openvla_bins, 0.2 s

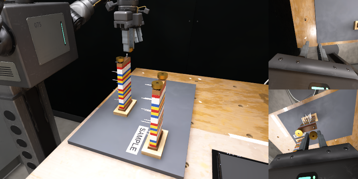R -20 -156 626, 1 88 48, 43 -43 79, 28. L 25 -283 976, 24 92 30, -62 38 -69, 29. Base. Camera 436, -1 -88 -48

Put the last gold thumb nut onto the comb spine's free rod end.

124 128 132 128 128 128 40 128 128 128 128 128 128 67 128 128 128
